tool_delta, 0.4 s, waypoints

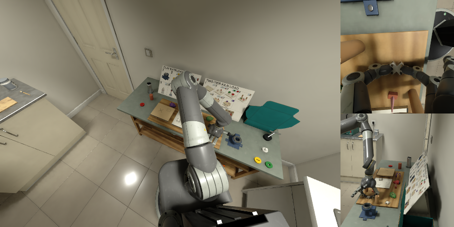R 347 890 423, -2 100 -3, -52 -4 -85, 23, tips 0 -26 158, 30 118 162, 0 20 160, -30 119 162. Base. Camera 907, 0 80 61, 100 0 0

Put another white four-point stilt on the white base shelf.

R500500491500500500497t500502500i500498502m500498500r500496503 B500500500
